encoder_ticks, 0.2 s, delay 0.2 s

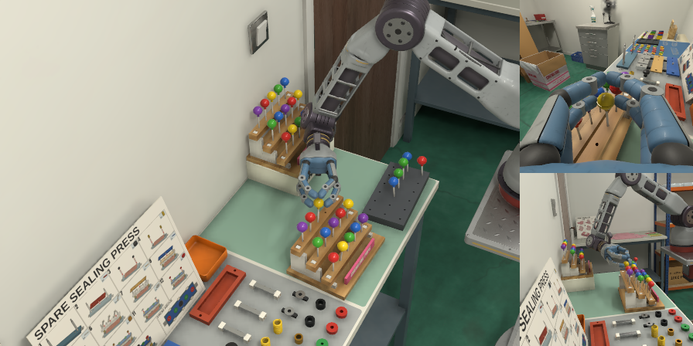R joints -10 51 103 71 87 -66, 691 320 187, -44 88 -18, 89 45 0, 0, tips 18 -6 146, 18 7 146, -18 18 147, -18 -20 146. Torso joints 463. Base. Camera 158 1352 1350, 41 -61 -68, -86 -51 -7
1931,2634,3221,2855,3043,1303,0,18,-6,146,18,7,146,-18,18,147,-18,-20,146,463,0,0,2048

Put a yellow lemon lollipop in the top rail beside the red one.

1921,2618,3229,2844,3004,1309,0,18,-4,145,18,3,144,-18,12,145,-18,-16,145,463,0,0,2048
